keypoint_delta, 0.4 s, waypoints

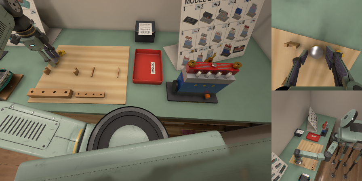R -442 420 421, 0 100 0, -24 0 97, 56. Base. Head -8 61. Camera 450, 0 88 48, 100 0 0

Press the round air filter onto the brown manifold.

R500500500490500539510500461 B500500500
